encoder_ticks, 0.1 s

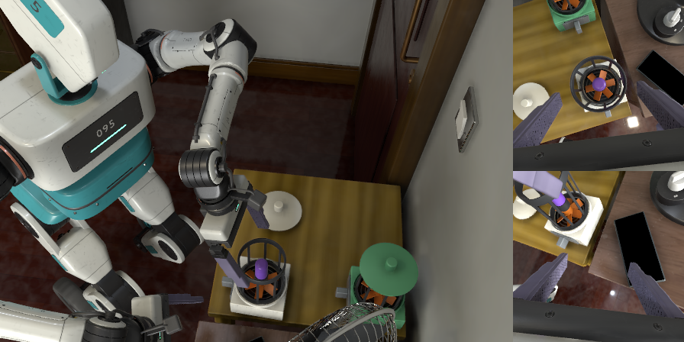R joints 122 44 -126 84 -36 59 -21, 552 -160 112, 13 57 -81, 68 -65 -35, 100. L joints 126 1 -110 69 110 -86 84, 548 10 180, 31 13 -94, 39 -92 0, 124. Torso joints 200. Base. Camera 871 -372 1145, -37 45 -81, 77 64 1
3439,2545,617,3001,1635,2717,1814,100,3480,2063,798,2830,3303,1072,3007,124,200,0,0,2048

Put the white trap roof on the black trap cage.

3440,2544,617,3001,1635,2718,1815,100,3528,2113,810,2942,3339,1068,3055,84,200,0,0,2048
